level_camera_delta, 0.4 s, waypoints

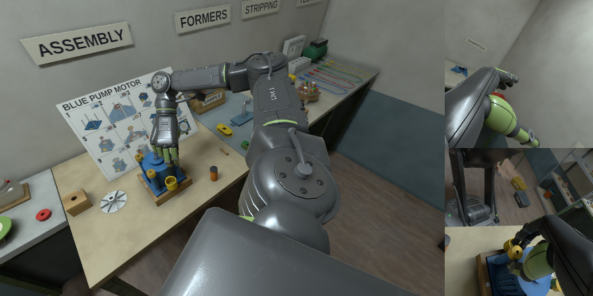R -150 462 411, -1 100 -7, 2 -7 -100, 26, tips 15 27 124, 23 67 126, 6 67 126, -10 40 66, -21 39 60. L -516 11 -209, -75 16 64, 66 29 69, 96, tips 15 12 123, 21 -106 124, 4 -106 125, -13 -107 122, -28 -104 102. Base. Head -65 45. Camera 1422, 0 71 70, 100 0 0

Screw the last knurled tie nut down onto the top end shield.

R499498499507393503499t500500500i500500500m500499500r500500500l501500500 L500500499500500500500 B500500500
